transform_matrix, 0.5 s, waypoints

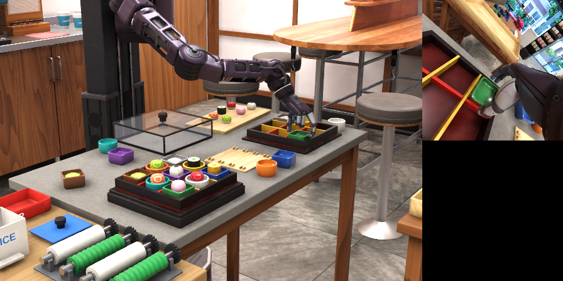R 629 -89 54, 0 0 -100, 97 -25 0, 65, tips 13 0 104, 20 78 105, 5 78 105, -8 34 53, -18 33 49. Base. Camera 1085 -1774 607, -39 86 -32, 91 41 -1
matrix: 0.249 0.968 0.001 0.629 0.968 -0.249 0.001 -0.089 0.001 0.001 -1.000 0.054; gripper: 0.065; thumb: 0.013 0.000 0.104; index: 0.020 0.078 0.105; middle: 0.005 0.078 0.105; ring: -0.008 0.034 0.053; little: -0.018 0.033 0.049
base: 0.000 0.000 0.000

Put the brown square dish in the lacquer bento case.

matrix: 0.249 0.968 0.001 0.629 0.968 -0.249 0.001 -0.088 0.001 0.001 -1.000 0.082; index: 0.021 0.079 0.105; middle: 0.005 0.079 0.105; ring: -0.008 0.034 0.055; little: -0.017 0.033 0.049
